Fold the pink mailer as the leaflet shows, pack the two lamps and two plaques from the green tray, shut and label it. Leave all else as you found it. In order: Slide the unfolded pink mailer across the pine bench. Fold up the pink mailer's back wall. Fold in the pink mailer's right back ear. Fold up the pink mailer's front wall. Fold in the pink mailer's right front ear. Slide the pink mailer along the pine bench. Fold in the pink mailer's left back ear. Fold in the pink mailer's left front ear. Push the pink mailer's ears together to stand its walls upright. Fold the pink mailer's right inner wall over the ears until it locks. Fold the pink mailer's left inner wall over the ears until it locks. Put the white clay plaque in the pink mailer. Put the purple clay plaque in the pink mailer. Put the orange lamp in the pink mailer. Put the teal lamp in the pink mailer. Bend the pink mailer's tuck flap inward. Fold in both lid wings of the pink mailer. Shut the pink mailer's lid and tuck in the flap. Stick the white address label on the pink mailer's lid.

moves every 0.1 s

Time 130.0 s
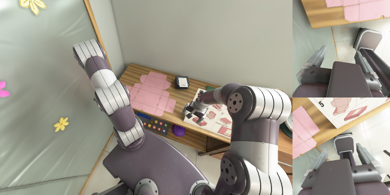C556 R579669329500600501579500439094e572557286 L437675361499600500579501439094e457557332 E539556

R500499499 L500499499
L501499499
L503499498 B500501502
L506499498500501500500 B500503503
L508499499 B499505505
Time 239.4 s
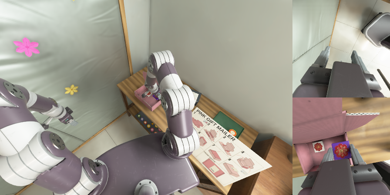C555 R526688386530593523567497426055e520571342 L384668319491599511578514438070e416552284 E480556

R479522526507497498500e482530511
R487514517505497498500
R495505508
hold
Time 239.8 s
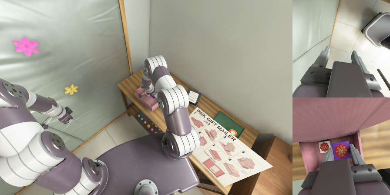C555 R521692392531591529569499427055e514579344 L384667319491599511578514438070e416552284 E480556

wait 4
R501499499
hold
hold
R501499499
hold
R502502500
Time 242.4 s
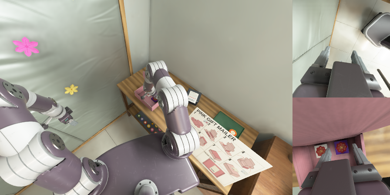C555 R524699393530591529569501428070e517584346 L384667319491599510578514438070e416552284 E480556

R516467474495501503500
R531479466493501503500
R537484462493501503500
R537484461493501502500
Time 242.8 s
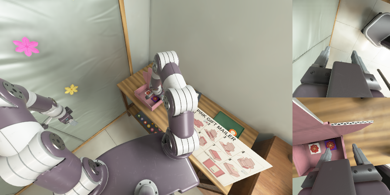C555 R534688380526594521568498427070e526569341 L384667319491599510578514438070e416552284 E480556

R537484461493500502500e527475491 Le500500500
R537484461493500502500
R540484465492501502500
R544485471492502502500
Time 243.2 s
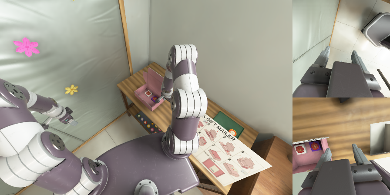C555 R551681365522597512568493427070e538560337 L384668319491599511578514438070e416553284 E480556

R548488479491503502500
R552490487491503501500
R553492496491504501500
R552493503491505502500
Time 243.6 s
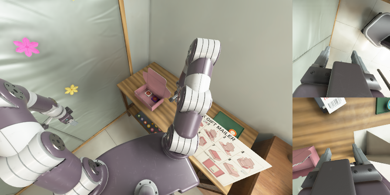C555 R572677360520598499565486426070e554556336 L384668319491599511578514438070e416553284 E480556

R551495508491505502500
R551497510492505501500
R551501506494506500500
R552504499497506499500
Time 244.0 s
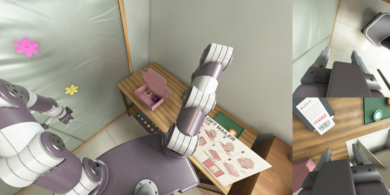C555 R594676364517598486560478423070e568562338 L384667319491599511578514438070e416553284 E480556

R552508491499506498500
R551510484501507498500
R549511479502507497500
R547513477503506496500
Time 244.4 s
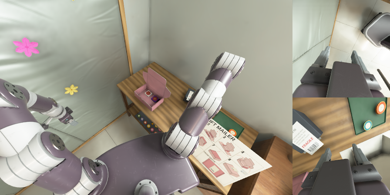C555 R616680359517597484551478417070e581569335 L384667319491599511578514438070e416553284 E480556

R545514474504506496500
R544514472505506496500
R542515470506506496500
R541515469506506496500
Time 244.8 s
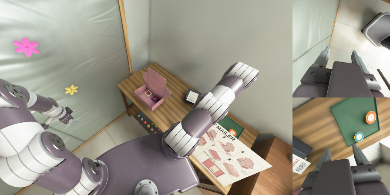C555 R635687348520597490542482411070e594575327 L384667319491599510578514438070e415553284 E480556

R541515468506506496500
R540515468507507496500
R539516467507506496500
R538517466507506497500
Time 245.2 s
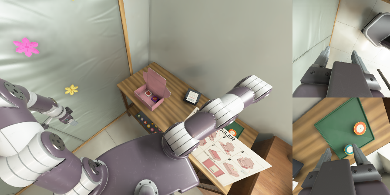C555 R653695335524597497533489406070e605582317 L383667319491599510578514438070e415553284 E480556

R538516465508506497500
R537515465508506496500
R531513470506505497500
R523510477505504498500
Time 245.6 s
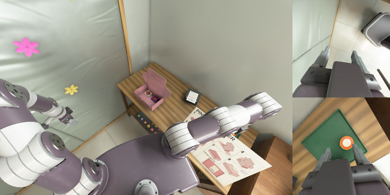C555 R668702321527596505525498403070e613591305 L383667319491599511578514438070e415553284 E480556

R512505487503502498500
hold
R500499499
hold
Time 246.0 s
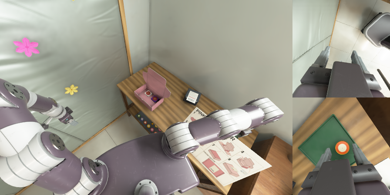C555 R672703318528596507523500403070e615593302 L383667319491599511578514438070e415553284 E480556

R499501499
R500513498
R501524498
R500522498
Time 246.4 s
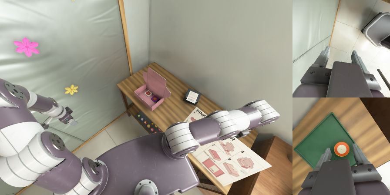C555 R672709318528596507523500403070e615599302 L384667319491599511578514438070e415553284 E480556

R499514499
R499506499
R499502500
hold
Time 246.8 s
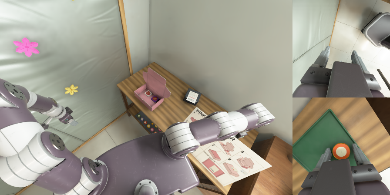C555 R672713318528596507523500403070e616603302 L383667319491599511578514438070e415553284 E480556

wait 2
R500499499500500500460
R500498499500500500460
R499498499500500500460
hold
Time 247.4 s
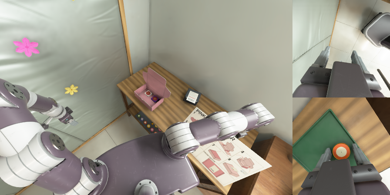C555 R672713318528596507523500403070e616603302 L383667319491599511578514438070e415553284 E480556

hold
hold
R500499500500500500460
R500499500500500500490
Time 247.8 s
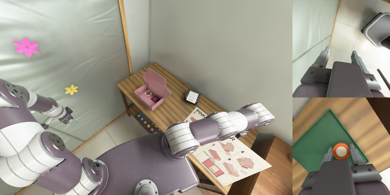C555 R672713318528596507523500403053e616603302 L383667319491599511578514438070e415553284 E480556

R494490503500500500490
R485473510499500501490
R476464519497499502500
R468468526496499503500
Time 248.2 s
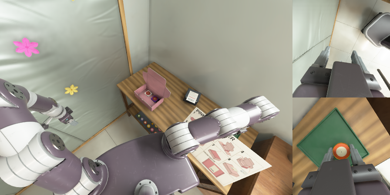C555 R668706321528596506524499403053e613592306 L383667319490599511578514438070e415553284 E480556

R463475529496499503500
R461480531496499504500
R460484531496499504500
R459485531496499504500
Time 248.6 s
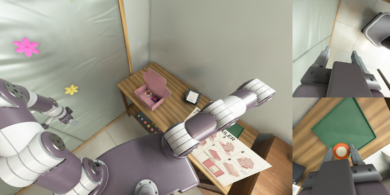C555 R650696335523597500525494403053e604581317 L384667319491599510578514438070e415553284 E480556

R458487531496499504500
R458488532496499504500
R458488531496499504500
R458488530496498504500
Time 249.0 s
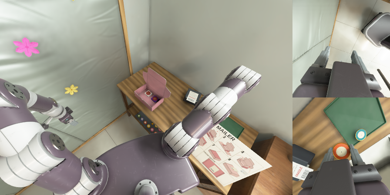C555 R635691347519598494527489404053e594576327 L384667319491599510578514438070e415553284 E480556

R456489528497497504500
R454489526498497503500
R453489523498496503500
R452490520499495502500
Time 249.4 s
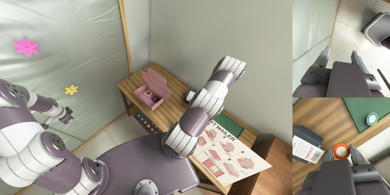C555 R616687359515598490531486406053e582572335 L384667319491599510578514438070e416553284 E480556

R451491516500494501500
R449491511502493500500
R448492504503491499500
R448493497504490498500
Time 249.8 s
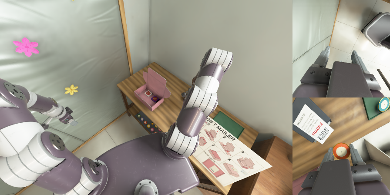C555 R592683365517598494542487410053e568565339 L384667319491599510578514438070e416553284 E480556

R448493493505489497500
R449493492505489497500
R448492493504491497500
R448491496503492498500
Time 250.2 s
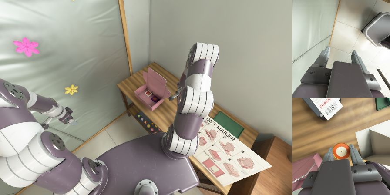C555 R570680363522597504555491417053e552559336 L384667319491599510578514438070e416553284 E480556

R449489501502493499500
R450488505501495500500
R451492512501497500500
R452499520501497501500
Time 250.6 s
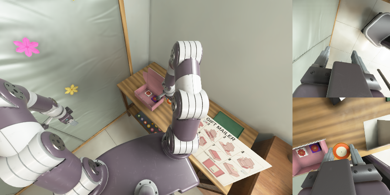C555 R548676365524597508561491421053e536556334 L384668319491599511578514438070e416553284 E480556

R454505525502497501500
R456509527503497501500
R458512529503497501500
R459514530503497501500
